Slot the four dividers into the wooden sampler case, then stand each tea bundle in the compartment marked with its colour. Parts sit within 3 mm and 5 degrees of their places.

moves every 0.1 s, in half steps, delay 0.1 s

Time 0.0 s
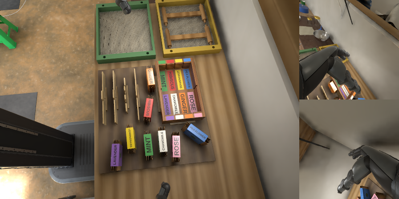C570 R515597232568500574571526435096t517487622i529606624m506607625r482607621e384630215 L493574340575546453460475412096t517513622i529394623m506393625r482393621e388534403

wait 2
Lr501511502
Lr504542495
Lr505563468
Lr504551450
Lr501524457
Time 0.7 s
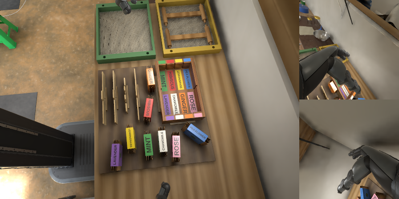C570 R515597232568500574571526435096t517487622i529606624m506607625r482607621e384630215 L493574340575546453460475412096t517513622i529394623m506393625r487449603e388534403

hold
Lr500501493
Lr500499494
L492506499490496504500t500494502i499506501m500506500r500499496
L479516498476492512500t500489502i499511501m500512500
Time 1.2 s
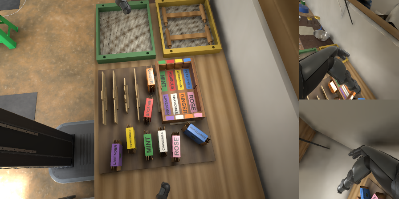C570 R515597232568500574571526435096t517487622i529606624m506607625r482607621e384630215 L493574340575546452460474412096t517513622i529394624m506393625r487460568e388534403

L467522495457486521500t500488502i499511501m500512500
L455526488439480529500t500489500i499512500m500512500
L453524479429476532500t500491499i499512500m500512500
L453520472426476533500t500491500i499511500m500512500
L456518471427476535500t500489500i499511500m500512500
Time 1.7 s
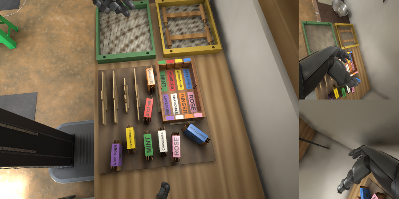C570 R515597232568500574571526435096t517487622i529606624m506607625r482607621e384630215 L482580336574536444487426435065t517496624i527414625m506413625r487460567e381541405

L459524475428474538500t500488500i499512500m500512500e467532502
L461532478430472540500t500490500i499512500m500512500e468530500
L463536480431470543500t500491500i499513500m500512500e466530499
L466536484433468542500t500491500i499506500m500507500e465530496
L469536485435466543500t500490500i499506500m500505500e465526495
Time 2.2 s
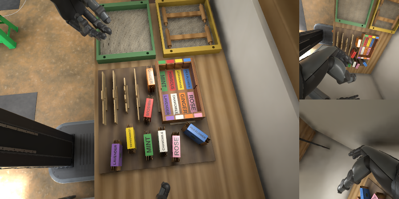C570 R515597232568500574571526435096t517487622i529606624m506607625r482607621e384630215 L472587330579526444529404497032t517481624i525432625m506431625r487460567e373551406

L475532488435466543500t500497499i500504499m500503499r500500499
L484528491436464541500t501487496i499510497m500509497r500500497e471540492
L494524493437460539500t500496500i500501500m500502500r500500499e471550491
L500520496437458537500t500492498i500503499m500502499
L507520499437458537500t501485496i500506498m500506498r500499498
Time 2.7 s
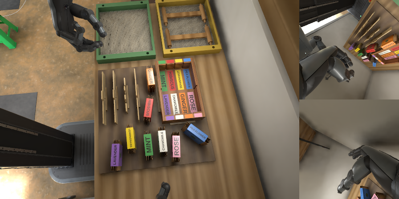C570 R515597232568500574571526435096t517487622i529606624m506607625r482607621e384630215 L468596329587527458549441564013t517469622i525439624m506438624r487460565e364560404

L514522503440456536500t500502501i500498501m500499501r500500501
L517524505440454536500i500494502m500496502
L518524503439454538500t499510503
L520528499441456539500
L520530498442458541500
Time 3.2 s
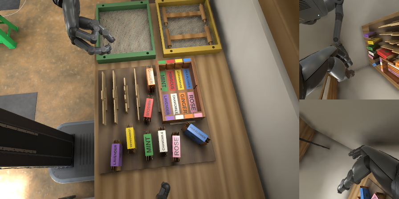C570 R515597232568500574571526435096t517487622i529606624m506607625r482607621e384630215 L472603330589541477523505597017t517469623i525436625m506436625r487460566e358571401

L519532495441458543500
L519536490443458544500
L518538488443460546500
L518538488444460548500
L516540487446462549500
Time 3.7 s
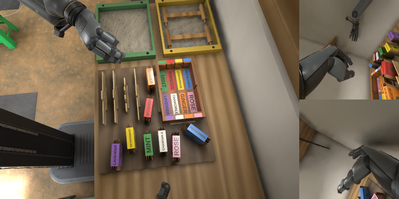C570 R515597232568500574571526435096t517487622i529606624m506607625r482607621e384630215 L477615328573565481471556578018t517470623i525436625m506436625r487460566e358584397

L513542488447462550500
L514544493450460553500
L512546498454460555500
L508550501457460558500
L504556506458460561500
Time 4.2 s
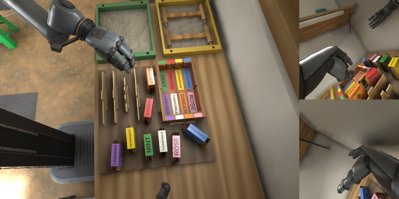C570 R515597232568500574571526435096t517487622i529606624m506607625r482607621e384630215 L479629326544583467420553527018t517470623i525436625m506436625r487460566e362594394

L495560507461462564500
L484560502463468569500
L486542498467480554500
L495518496474492533500
L503502497483500515500
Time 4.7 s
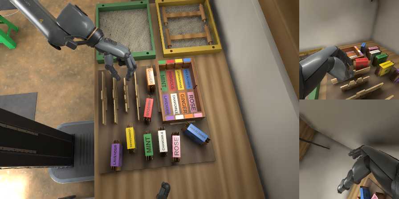C570 R516597232568500574571526435096t517487622i529606624m506607625r482607621e384630215 L475642325509582444401504490018t517470623i525436625m506436625r487460566e370594397

L503498499
hold
hold
L498502499
L493522501501500503500
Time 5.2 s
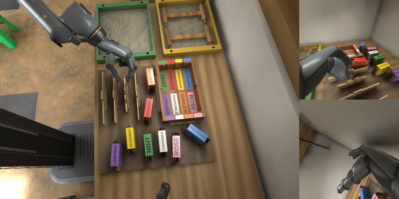C570 R515597232568500574571526435096t517487622i529606624m506607625r482607621e384630215 L476642325506580440400500490018t517470623i525436625m506436625r487460566e373591399

L488546504
L488558502501498503500e491524485
L494560500
L498548499502500501500
L500532500
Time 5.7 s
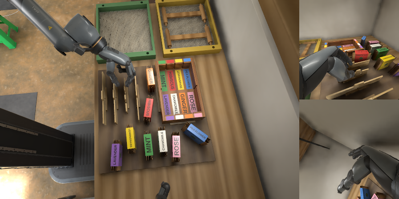C570 R515597232568500574571526435096t517487622i529606624m506607625r482607621e384631215 L473655325505581441401498489018t517470623i525436625m506436625r487460566e371596396

L502518501
L500506500
hold
hold
L500514500t500498500i500504500m500503500
L501530498t500495500i499506500m500505500
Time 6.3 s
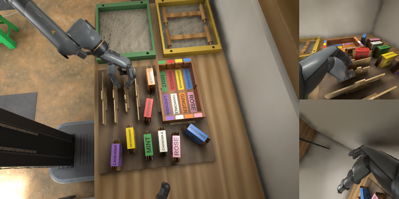C570 R515597232568500574571526435096t517487622i529606624m506607625r482607621e384631215 L473659325504581441401498490018t517470623i525436625m506436625r487460566e371598395

L503532499499500502500i499506500m500505500
L502526501t500496500i499506500m500505500
L500516500t500496500i499506500m500505500
Lt500496500i499506499m500505500
Lt500496500m500505500
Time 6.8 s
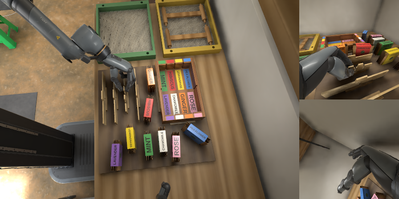C570 R516597232568500574571526435096t517487622i529606624m506607625r482607621e384631215 L473666325504581441401497490005t517465623i524444625m506443625r487460566e372602393

Lt500499499m500501499
Lt501495498i500504499m500502498r500500499
L500494500t501491496i500505498m500504497r500500497
L500474500t501489497i500506498
L506450500t501490497r500500497
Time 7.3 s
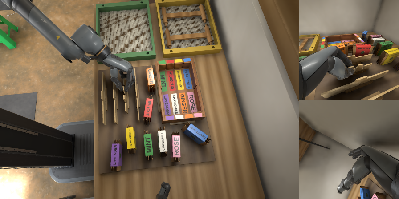C570 R516597232568500574571526435096t517487622i529606624m506607625r482607621e384631215 L474663325504581441401497490000t517463623i524447625m506446624r487460564e372601393

L523424501r500500497
L543410500502496501500r500500497
L555426498503478499500r500500497
L561450499503458497500e511572451
L554472500503444497500r500499497e504596422
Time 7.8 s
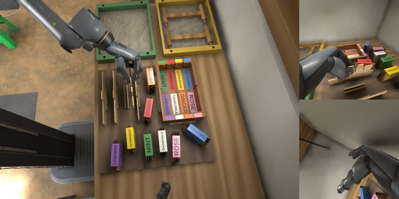C570 R516597232568500574571526435096t517487622i529606624m506607625r482607621e384631215 L484645325511581443402498478000t517462623i524446625m506446624r487460560e377599396

L544484498504436495500e505600403
L542492498502432494500e518592393
L543498496502434494500r500499499e532576394
L545502495504434495500e549562395
L545504495503434497500e561548397
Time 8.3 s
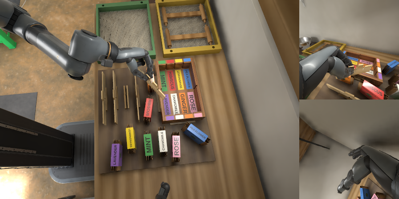C570 R515597232568500574571526435096t517487622i529606624m506607625r482607621e384630215 L498642325543582462432503427000t517462623i524447625m506446624r487458557e382623371

L543504494503434497500e570536401
L544504492503436497500e580522409
L543506489503438497500e594504433
L544506492503440497500e594492439
L547508495503448497500e583486434
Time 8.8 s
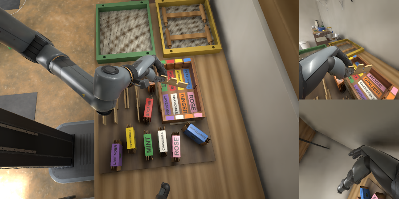C570 R515597232568500573571526434096t517487622i529606624m506607625r482607621e384630215 L510643325559581498487507401000t517462623i524447625m506446624r487458557e402631347

L545510495503460497500e572482441
L540516497503478499500
L533524498
L519522501
L504514502500500500500
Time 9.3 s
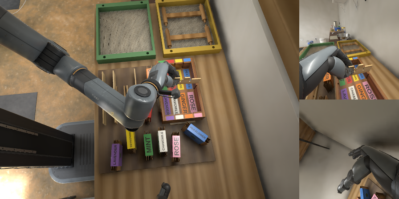C570 R516597232568500574571526435096t517487622i529606624m506607625r482607621e384630215 L521647324558580515512510401000t517462623i524447625m506446624r487458557e419627335

hold
hold
hold
hold
L502510501492496499500
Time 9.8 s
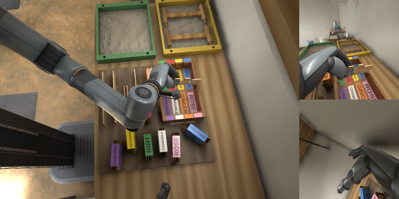C570 R515597232568500574571526435096t517487622i529606624m506607625r482607621e384630215 L521648324559580515512510401000t517462623i524447625m506446624r487458557e419627334

L503520499486494498500
L501518498489496500500
L500512500
L499506502
hold
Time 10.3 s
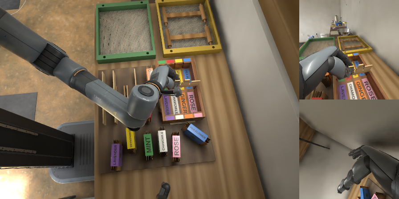C570 R515597232568500574571526435096t517487622i529606624m506607625r482607621e384630215 L521652324558580511515502401000t517462623i524447625m506446624r487458557e418627333

L499502497
L499502493501500498500
L500504496502500496500
L499508502500500496500
L498506506500500496500
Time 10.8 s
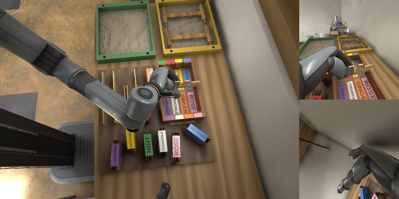C570 R515597232568500574571526435096t517487622i529606624m506607625r482607621e384630215 L521653324560579511515503401000t517462623i524447625m506446624r487458557e418627333

L500502506i499507497m500502499r500499499
L500502500
L500502494
L500504496501500498500
L497506501502500496500
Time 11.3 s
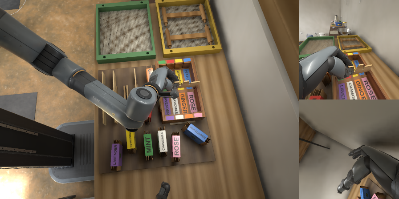C570 R515597232568500574571526435096t517487622i529606624m506607625r482607621e384630215 L521654324561578511515502401000t517462623i524447625m506445624r486457556e417628333

hold
hold
hold
hold
L500514500
L500528500497500501500
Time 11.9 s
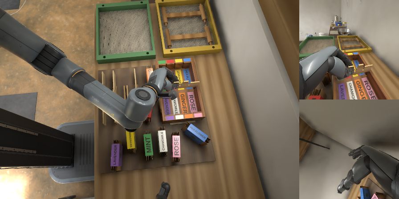C570 R515597232568500574571526435096t517487622i529606624m506607625r482607621e384630215 L521655324562577512515503401000t517462623i524447625m506445624r486457556e416628333

L500534500
L500532500
L500524500
L500516500497500501500
L498508499
